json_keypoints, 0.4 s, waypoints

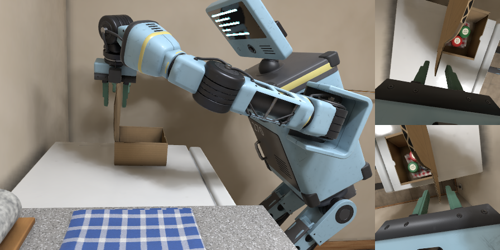R 639 -179 1066, 2 25 -97, 100 0 2, 40. L 639 91 1067, 2 -26 -97, -100 -1 -2, 40. Base. Camera 576 923 1225, -18 -95 -25, -98 16 9
{"right": {"points": [636.7, -208.9, 1181.6, 608.4, -178.6, 1065.0, 668.8, -178.6, 1066.0]}, "left": {"points": [636.1, 122.0, 1183.2, 608.4, 90.4, 1066.9, 668.8, 90.9, 1068.0]}, "base": [0.0, 0.0, 0.000]}

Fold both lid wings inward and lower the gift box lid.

{"right": {"points": [636.6, -207.6, 1176.0, 608.4, -177.2, 1059.5, 668.7, -177.2, 1060.5]}, "left": {"points": [636.2, 121.2, 1177.8, 608.5, 89.5, 1061.4, 668.9, 90.0, 1062.6]}}
